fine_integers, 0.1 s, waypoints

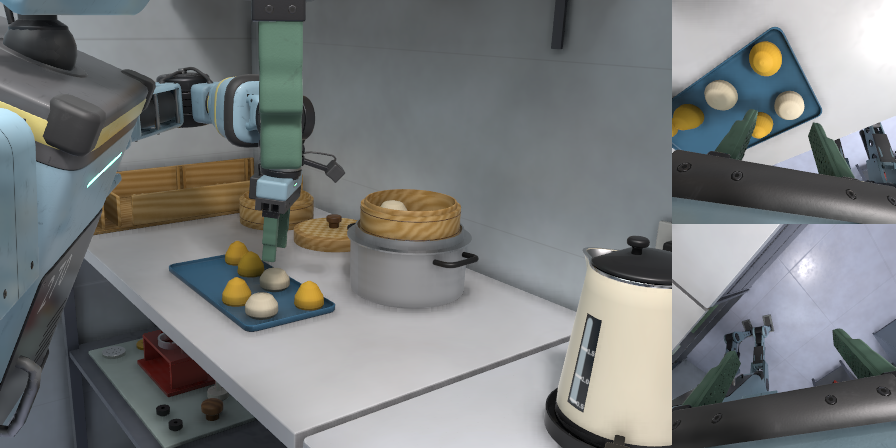R 342 -362 412, 0 0 -100, 0 -100 0, 110. L 344 315 119, -8 3 -100, -26 -97 -1, 62. Base. Camera 336 -792 477, 9 96 -28, 100 -9 2
34219,-36229,41222,31412,0,24,11000,34409,31513,11869,-30932,4023,1313,6175,0,0,0

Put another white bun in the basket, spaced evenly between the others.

34203,-36233,41314,31418,0,-3,11000,32356,30911,7240,-31100,2757,1668,6175,-2,23,0
